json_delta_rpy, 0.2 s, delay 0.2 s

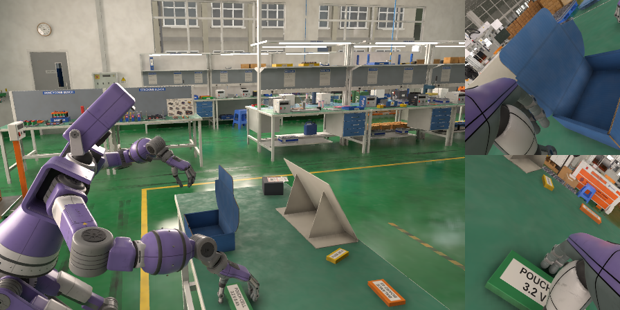R 567 -410 14, 0 1 -100, 100 2 0, 83, tips 15 -3 124, 21 96 126, 4 96 125, -13 96 122. L 495 187 192, 19 -2 -98, -82 55 -17, 25, tips 15 -26 124, 21 -67 125, 4 -67 125, -13 -67 122. Base. Camera 332 -1288 691, 25 94 -24, 97 -26 -2

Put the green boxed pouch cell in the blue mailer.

{"right": {"grip": 0.75, "thumb": {"thumb_x": 0.1, "thumb_y": 1.7, "thumb_z": 0.0}, "index": {"index_x": 0.0, "index_y": -2.1, "index_z": 0.0}, "middle": {"middle_x": 0.0, "middle_y": -1.3, "middle_z": 0.3}, "ring": {"ring_x": 0.0, "ring_y": -2.5, "ring_z": 0.0}}}
